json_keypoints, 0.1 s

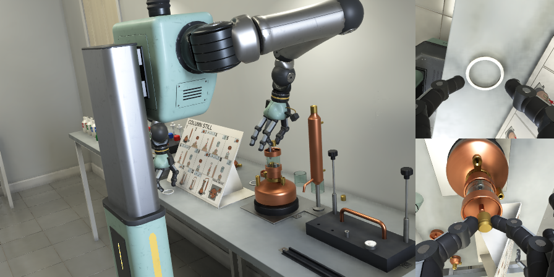R 422 -6 257, -8 21 -97, -100 -3 7, 12, tips 0 -16 145, 23 77 145, 0 14 147, -23 77 145. L 211 452 32, 1 -1 -100, 98 22 1, 46, tips 0 33 145, 23 -102 129, 0 -31 147, -23 -103 129. Base. Camera -519 -1119 674, 50 83 -26, 83 -54 -11
{"right": {"points": [430.8, -32.0, 374.2, 437.3, -5.9, 256.2, 405.9, -6.8, 258.5], "thumb": [0.0, -15.6, 144.6], "index": [23.0, 77.2, 145.5], "middle": [0.0, 13.6, 146.7], "ring": [-23.0, 77.2, 145.5]}, "left": {"points": [209.8, 453.1, 152.1, 243.3, 459.0, 32.4, 178.8, 444.7, 31.9], "thumb": [0.0, 32.9, 144.9], "index": [23.0, -102.1, 128.9], "middle": [0.0, -30.9, 146.5], "ring": [-23.0, -102.8, 128.9]}, "base": [0.0, 0.0, 0.000]}

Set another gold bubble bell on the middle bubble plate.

{"right": {"points": [432.8, -30.9, 362.7, 433.0, -4.2, 245.3, 412.5, -4.8, 246.9], "thumb": [0.0, -5.2, 140.8], "index": [23.0, 77.1, 145.5], "middle": [0.0, -2.6, 140.2]}, "left": {"points": [209.2, 452.8, 138.7, 243.5, 459.3, 19.1, 178.3, 444.8, 18.3], "thumb": [0.0, 33.1, 145.1], "index": [23.0, -101.8, 128.9], "middle": [0.0, -31.1, 146.6], "ring": [-23.0, -102.8, 128.8]}, "base": [0.2, 0.0, 0.000]}
